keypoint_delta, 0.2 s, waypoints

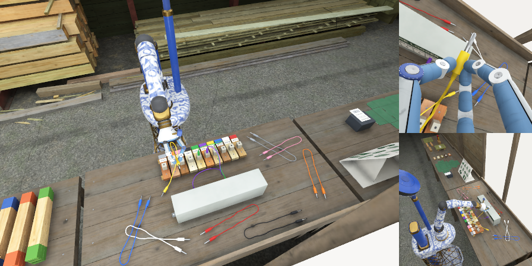R -131 763 478, 23 67 -70, -95 -2 -33, 6, tips 0 -23 146, 7 1 148, -3 1 145. Base. Camera 1092, -2 77 64, 100 3 0

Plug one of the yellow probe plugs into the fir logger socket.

R500499500505501502495501498t500512495i479491486m515491489 B500500500
